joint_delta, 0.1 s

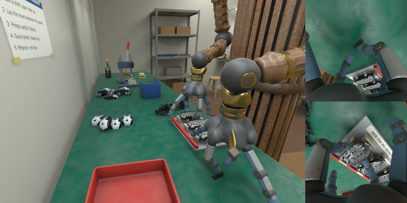R joints -19 -26 -19 106 -12 -77 -52, 268 -26 55, 11 1 -99, 0 100 1, 57, tips 0 -38 178, 116 0 177, 0 39 178, -116 0 177. L joints -58 -34 42 102 28 -78 -156, 351 337 52, -6 -7 -100, 99 16 -7, 23, tips 0 22 179, 146 0 157, 0 -21 179, -146 0 157. Torso joints 627. Camera 651 644 401, -23 -91 -35, -97 25 -1

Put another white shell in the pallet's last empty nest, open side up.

R500500501495499506501485t500502499i500500500m500497499r500500500 L500500500500500500500501t500500500i500500500m500500500r500500500
